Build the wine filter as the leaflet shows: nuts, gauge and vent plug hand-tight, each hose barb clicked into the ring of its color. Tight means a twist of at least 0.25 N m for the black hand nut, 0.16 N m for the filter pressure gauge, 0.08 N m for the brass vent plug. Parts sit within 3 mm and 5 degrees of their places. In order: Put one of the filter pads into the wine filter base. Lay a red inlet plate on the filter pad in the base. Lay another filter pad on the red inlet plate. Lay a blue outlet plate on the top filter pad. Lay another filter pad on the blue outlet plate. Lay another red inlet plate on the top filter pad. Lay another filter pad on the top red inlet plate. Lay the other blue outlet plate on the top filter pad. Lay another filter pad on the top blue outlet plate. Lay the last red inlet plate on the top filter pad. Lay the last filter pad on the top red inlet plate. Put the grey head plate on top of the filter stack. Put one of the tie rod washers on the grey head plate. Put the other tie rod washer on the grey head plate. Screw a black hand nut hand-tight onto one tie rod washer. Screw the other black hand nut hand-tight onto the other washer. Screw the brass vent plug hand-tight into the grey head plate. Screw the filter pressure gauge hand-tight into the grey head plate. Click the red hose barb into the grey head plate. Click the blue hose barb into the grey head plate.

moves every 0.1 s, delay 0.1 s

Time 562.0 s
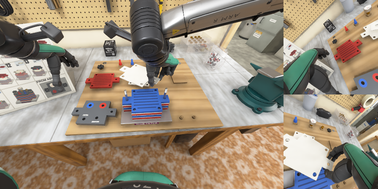C549 R512564322498600504551498586027t515526624i523568625m506568625r490543555l478542551e581498284 L435563326500600500507500400096t515520618i521386620m504386621r488385617l472388597e373531245 E503544

R510488489500482500500e530506486
R510488490500481501500
R510489490500481501500
R509490490500482501500
R509490490500482501500
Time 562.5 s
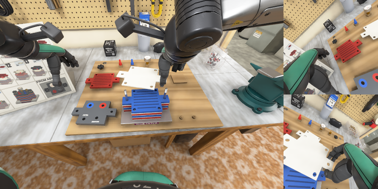C549 R517558316496600503519498598027t515526624i523568625m506568625r490543555l478542551e598501275 L435563326500600500507500400096t515520618i521386620m504386621r488385617l472388597e373531245 E503544

R508494491500482501500
R507499492501484501500
R505508495500491500500
R503513497499497500500
R501510499
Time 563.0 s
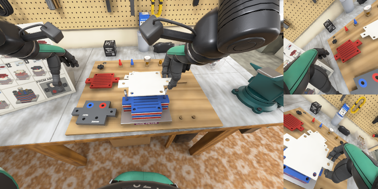C549 R521558313494600502494497600027t515526624i523568625m506568625r490543555l478542551e609507267 L435563326500600500507500400096t515520618i521386620m504386621r488385617l472388597e373531245 E503544

hold
hold
hold
R501504500500500502500
R501508500500500503500
R501507500
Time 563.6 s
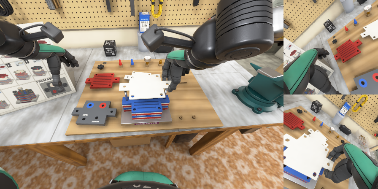C549 R521560313493600502494498600027t515526624i523568625m506568625r490543555l478542551e610509267 L435563326500600500507500400096t515520618i521386620m504386621r488385617l472388597e373531245 E503544

R500503499500500501500
R500500499
R500499500
hold
R500502500
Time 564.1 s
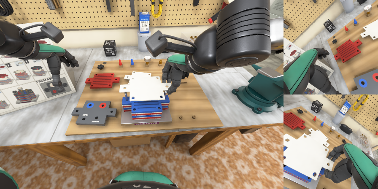C549 R521562312491600502494498600027t515526624i523568625m506568625r490543555l478542551e611510266 L435563326500600500507500400096t515520618i521386620m504386621r488385617l472388597e373531245 E503544

R500505500
R500506500
R500505500e500499500
R500503499
R500501499
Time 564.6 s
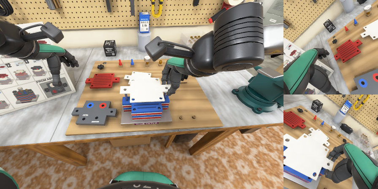C549 R521565313491600502494498600027t515526624i523568625m506568625r490543555l478542551e611511267 L435563326500600500507500400096t515520618i521386620m504386621r488385617l472388597e373531245 E503544

hold
hold
R500505500
R500512500
R500518499
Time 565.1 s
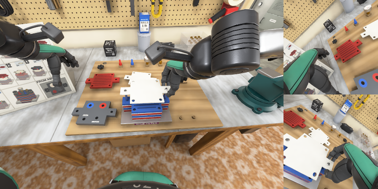C549 R521567313491600502494498600027t515526624i523568625m506568625r490543555l478542551e611511267 L435563326500600500507500400096t515520618i521386620m504386621r488385617l472388597e373531245 E503544

R500521499
R500519500
R500514500
R500508500
Rt500510498i500495499m500495498
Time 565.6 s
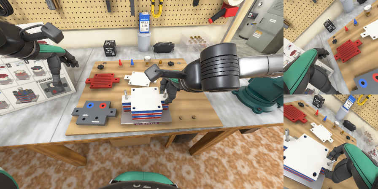C549 R521576312491600502494498600027t515526624i523568625m506568625r490543555l478542551e611515269 L435563326500600500507500400096t515520618i521386620m504386621r488385617l472388597e373531245 E503544

Rt500503500i500498500m500498500
Rt500499500i500501500m500501500
Rt500499500i500501500m500502500
Rt500499500i500502500m500502500
Rt500498500i500503500m500503500
Rt500494500i500506500m500506500r500499501l500499501
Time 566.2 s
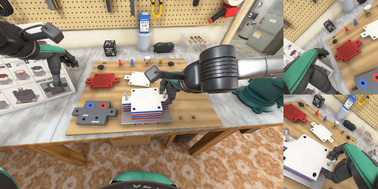C549 R521576313491600502494498600031t515524624i524570625m506570625r490543555l478542551e611515269 L435563326500600500507500400096t515520618i521386620m504386621r488385617l472388597e373531245 E503544

Rt500493500i500506500m500507500r501497503l501498504
Rr500499505l500499503
Ri500502500m500502500r500499504l501498505
Rr500499506l500500503
Rl500500503
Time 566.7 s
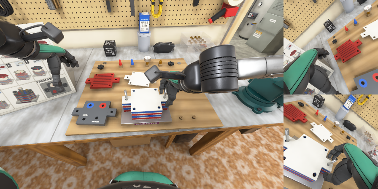C549 R521576313491600502494498600045t514517624i524577625m506577625r490541560l478540555e611515269 L435563326500600500507500400096t515520618i521386620m504386621r488385617l472388597e373531245 E503544

Rr500500504l500500502
Rr500500502
Rl501500501
Rr500500501l501500501
hold
R500498499l500499501 L500498500
R500492500 L500492501
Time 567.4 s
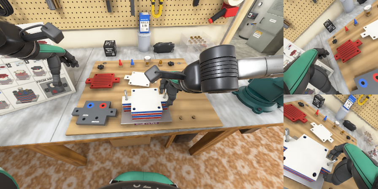C549 R521576313491600502494498600046t514516624i524577625m506577625r490540566l479540559e611515269 L435563326500600500507500400096t515520618i521386620m504386621r488385617l472388597e373531245 E503544

R500483500 L502489504t500499500m500501500r500501501l500502501
R500472501e500486493 L507500513t500496502i500502501m500502501
R500464504 L513515523500501500500t500499501l500501501
R497466518500502499500 L517527530t500499500m500501500r500501500
R495476532499504498500 L519532534500501499500t500501500e513488532
